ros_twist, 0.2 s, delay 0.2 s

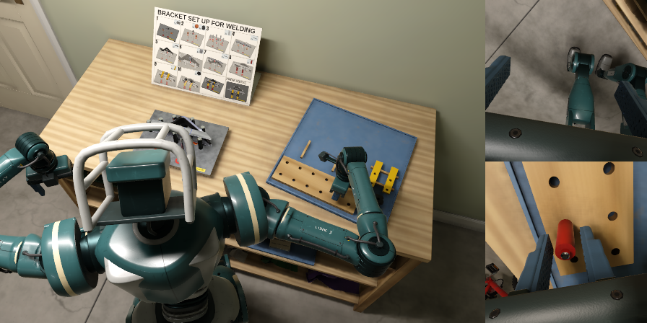R 131 -560 62, 0 0 -100, 71 -70 0, 30. L 347 269 156, 0 0 -100, 0 -100 0, 110. Base. Camera -363 -70 1200, 52 -17 -84, -29 -96 1

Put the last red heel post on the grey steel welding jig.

right_twist: {linear: {x: 0.003, y: -0.003, z: -0.001}, angular: {x: 0.00, y: 0.00, z: 0.00}}
right_gripper: {position: 0.000}
left_twist: {linear: {x: 0.000, y: 0.000, z: 0.000}, angular: {x: 0.00, y: 0.00, z: 0.00}}
left_gripper: {position: 0.110}
cmd_vel: {linear: {x: 0.000, y: 0.000}, angular: {z: 0.00}}
